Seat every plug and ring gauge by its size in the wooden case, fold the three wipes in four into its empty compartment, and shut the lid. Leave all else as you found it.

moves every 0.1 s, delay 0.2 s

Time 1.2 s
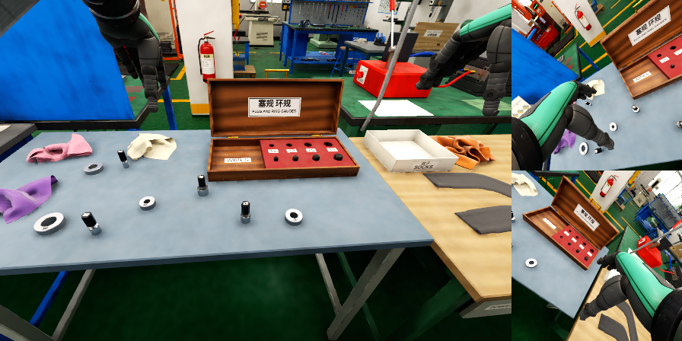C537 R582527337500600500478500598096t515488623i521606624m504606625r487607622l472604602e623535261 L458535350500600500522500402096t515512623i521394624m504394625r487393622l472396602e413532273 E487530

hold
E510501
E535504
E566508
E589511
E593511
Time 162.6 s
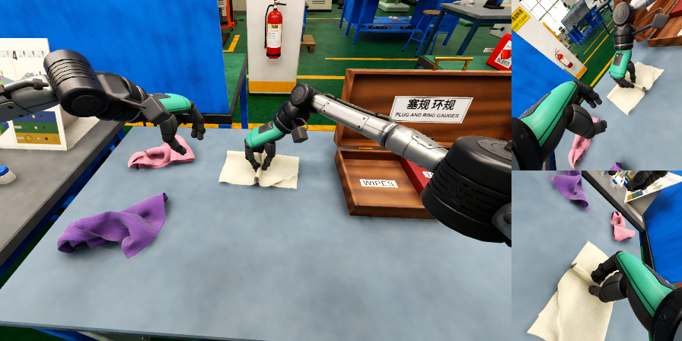C544 R504606362500600500401500511002t515534625i524552626m507550626r490540566l479539560e566547289 L466571343509598515452518414034t515478624i524429625m506428625r490460566l479461559e383532263 E504536

Rt501516495i498494498m499491496r500500497l500500497
Rt502519494i497493497m499490495l501500497
Ri497492497r500500497
Rr500500497l501501497
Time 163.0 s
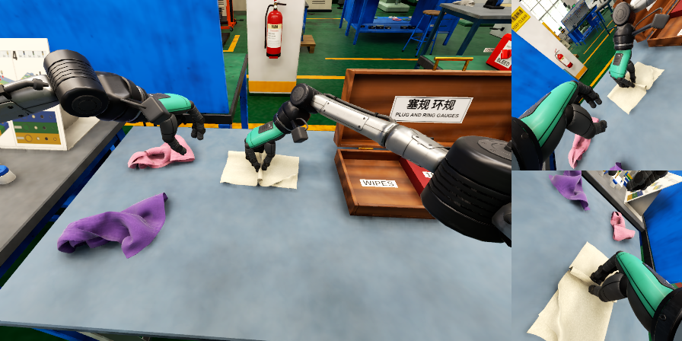C544 R504606362500600500401500511000t515535625i524550626m507550626r490540565l479539558e566547289 L466571343509598515452518414034t515478624i524429625m506428625r490460566l479461559e383532263 E504536

hold
Rr500500497l500500498
Rr500500497l500500498
Rt502520493l500500498
R502502500r499501497l500501498
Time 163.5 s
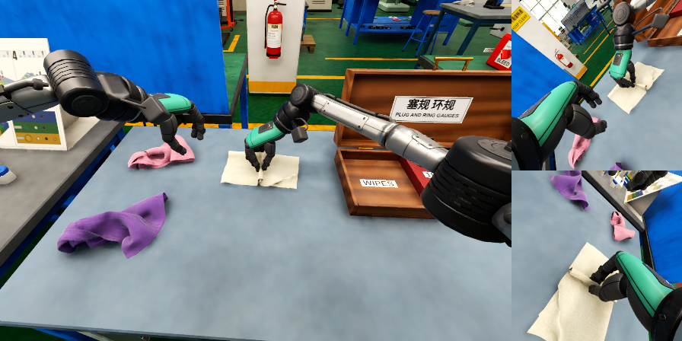C544 R504606362500600500401500511000t515535625i523549625m507550626r491540561l479539555e566547289 L466571343509598515452518414034t515478624i524429625m506428625r490460566l479461559e383532263 E504536

R502500500
R501495500l500501499
R500491500r500501499l500501499e502492501
R500488500
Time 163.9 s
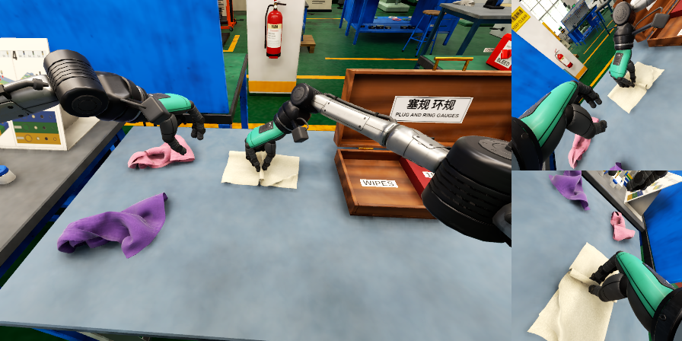C544 R504606361500600500401500511000t515535625i523549625m507550626r490541557l479540552e567547289 L466571343509598515452518414034t515478624i524429625m506428625r490460566l479461559e383532262 E504536

R501486500r500502499l500501499
R500486499
R500487499
R501486499
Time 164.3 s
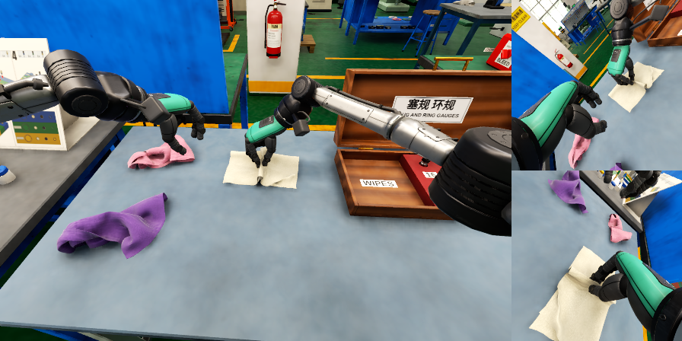C544 R504602362500600500401500511000t515535625i523549625m507550626r490542556l478541551e568544290 L466571343509598515452518414034t515478624i524429625m506428625r490460566l479461559e383532262 E504536

R502484499
R502482497
R503481496
R504481496
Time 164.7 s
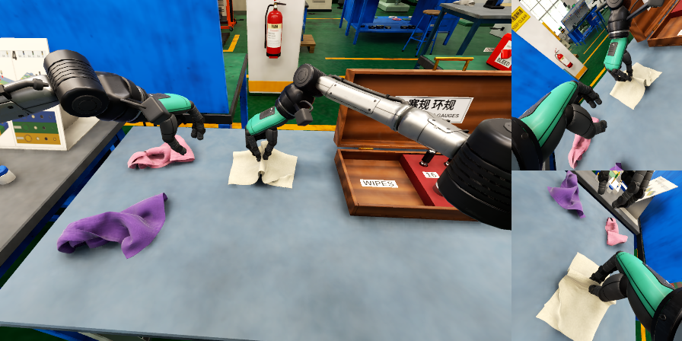C544 R505595361500600500401500511000t515535625i523549625m507550626r490543556l478542551e569542289 L466571343509598515452518414034t515478624i524429625m506428625r490460566l479461559e383532262 E504536

R504482497
R503482497
R503481496e507489499
R506483496e509490498
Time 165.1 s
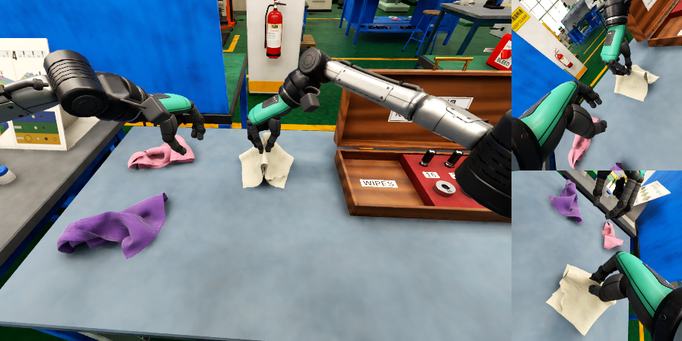C544 R506587360500600500401500511000t515535625i523549625m507550626r490543556l478542551e573538289 L466571343509598515452518414034t515478624i524429625m506428625r490460566l479461559e383532262 E504536

R508485495500499501500e511493497
R512490494
R515492494499500502500
R517494494
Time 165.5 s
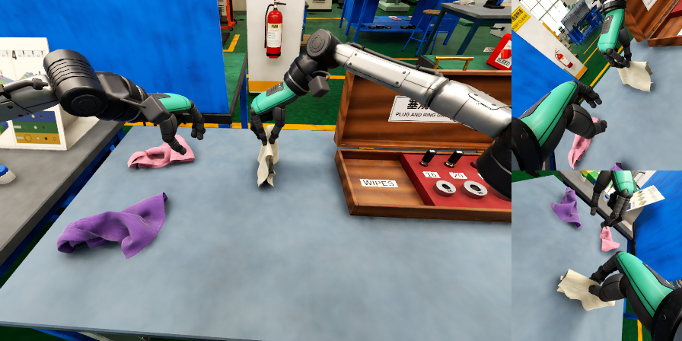C544 R508580358500600500401500510000t515535625i523549625m507550626r490543556l478542551e577534288 L466571343509598515452518414034t515478624i524429625m506428625r490460566l479461559e383532262 E504536

R518495493500500502500
R518494493500500503500
R518494493500500503500
R518495493500500502500
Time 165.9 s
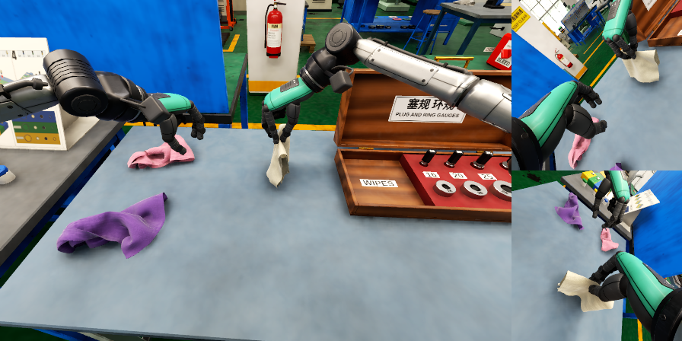C544 R515577355497600500401497510000t515535625i523549625m507550626r490543556l478542551e585535285 L466571343509598515452518414034t515478624i524429625m506428625r490460566l479461559e383532262 E504536

R517495493500500502500
R516495494
R515495495500500502500e513498492
R512496496
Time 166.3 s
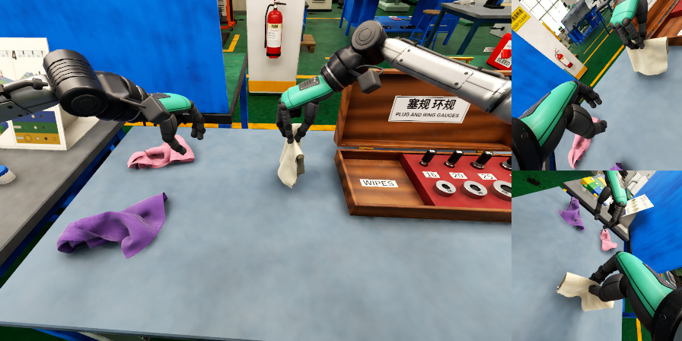C544 R523575352493600500401493511000t515535625i523549625m507550626r490543556l478542551e592535282 L466571343509598515452518414034t515478624i524429625m506428625r490460566l479461559e383532262 E504536

R508497497
R503499498
hold
hold
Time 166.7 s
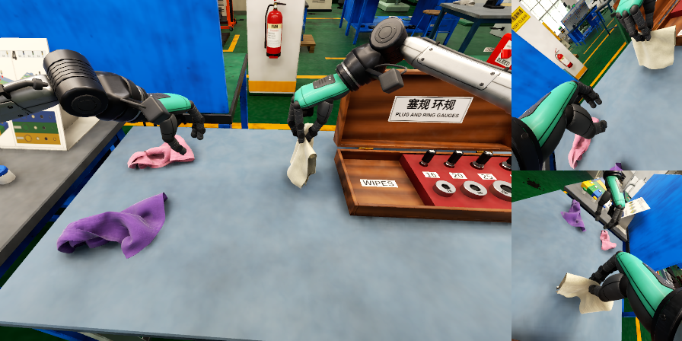C544 R528573350491600501401491510000t515535625i523549625m507550626r490543556l478542551e597535279 L466571343509598515452518414034t515478624i524429625m506428625r490460566l479461559e382532262 E504536

hold
hold
hold
hold
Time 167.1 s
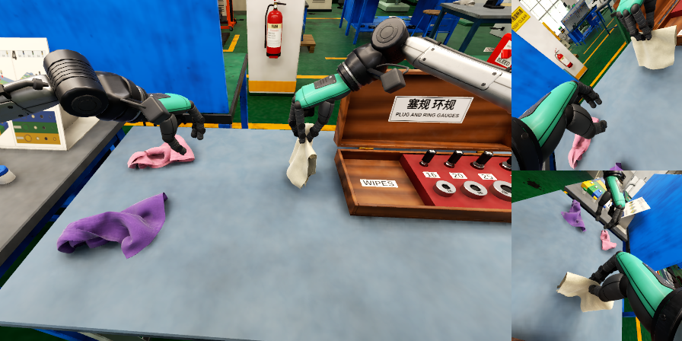C544 R528573350491600500401491511000t515535625i523549625m507550626r490543556l478542551e597535279 L466571343509598515452518414034t515478624i524429625m506428625r490460566l479461559e383532262 E504536

hold
hold
hold
hold
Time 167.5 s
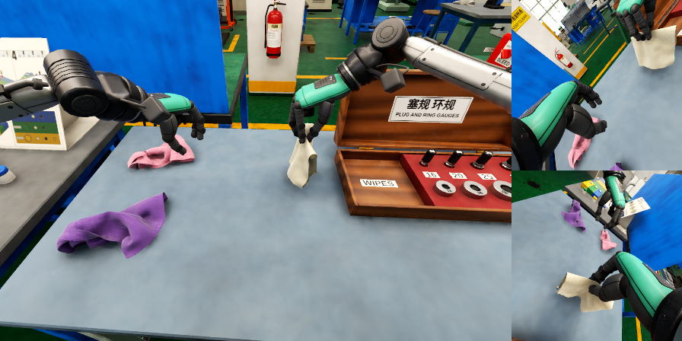C544 R528573350492600500401492511000t515535625i523549625m507550626r490543556l478542551e597535279 L466571343509598515452518414034t515478624i524429625m506428625r490460566l479461559e383532262 E504536

hold
hold
R503500499
R506501499
R512503499
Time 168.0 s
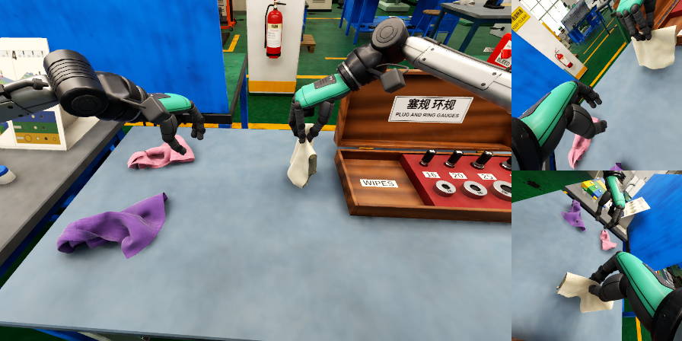C544 R528573350492600500401492511000t515535625i523549625m507550626r490543556l478542551e597535279 L466571343509598515452518414034t515478624i524429625m506428625r490460566l479461559e383532262 E504536

R517505498
R520505498
R521505498
R521506497
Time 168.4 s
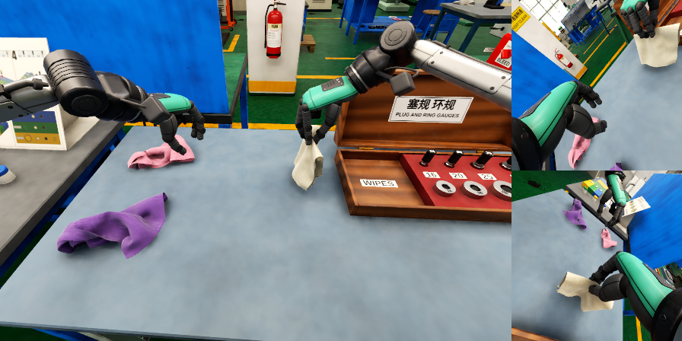C544 R533575350491600501401491511000t515535625i523549625m507550626r490543556l478542551e599536277 L466571343509598515452518414034t515478624i524429625m506428625r490460566l479461559e383532262 E504536

R521506497
R521505498500499501500e509500492
R520506498
R518506499
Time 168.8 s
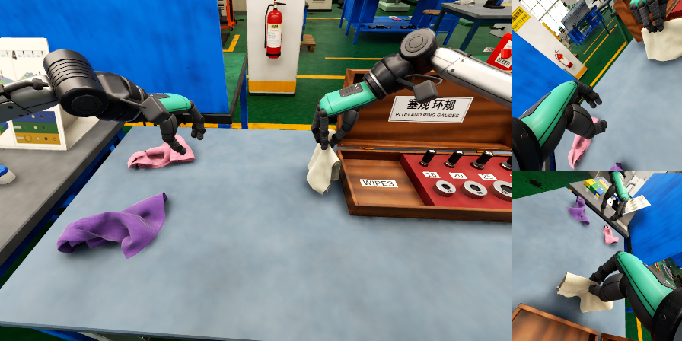C544 R542577349491600501401491511000t515535625i523549625m507550626r490543556l478542551e604538274 L466571343509598515452518414034t515478624i524429625m506428625r490460566l479461559e383532262 E504536

R516507499500500501500
R516507499
R515507499500500501500
R514507499501500502500
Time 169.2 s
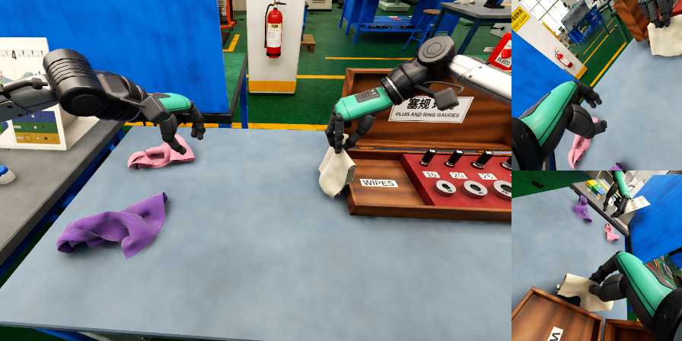C544 R550580348490599501401490510000t515535625i523549625m507550626r490543556l478542551e606538271 L466571343509598515452518414034t515478624i524429625m506428625r490460566l479461559e383532262 E504536

R515507498
R515507499500500501500
R515507499500500501500
R515507499500500502500
